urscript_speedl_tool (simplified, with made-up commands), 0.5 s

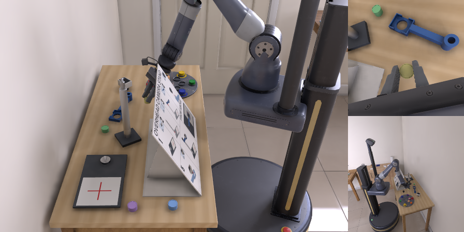R -116 834 1254, -49 83 -27, -48 0 88, 28. Base. Camera 898, 0 60 80, 100 0 0

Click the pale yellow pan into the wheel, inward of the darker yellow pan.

speedl(in_tool([-0.183, 0.134, -0.147, -0.31, -0.02, 0.48]), a=5)
rq_move(255)
set_base([0.000, 0.000, 0.000])
